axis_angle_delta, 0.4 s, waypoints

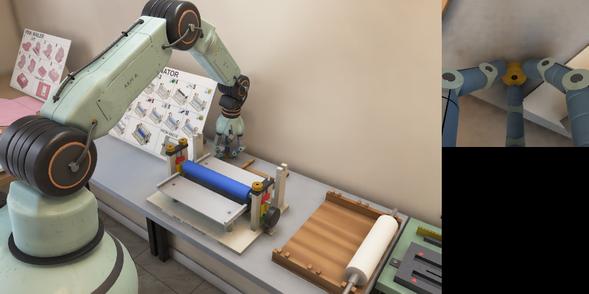R 582 87 18, 0 9 -100, -18 98 9, 19, tips 0 -18 146, 15 8 146, -15 9 146. Base. Camera -254 -571 644, 67 55 -49, 63 -77 0

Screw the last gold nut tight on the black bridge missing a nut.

position: -2.8 -4.0 7.8; rotation: 0.00 -0.04 1.00 4.6; gripper: 0.4; thumb: 0.0 0.7 -0.3; index: -1.1 -0.6 -0.5; middle: 1.2 -0.7 -0.6
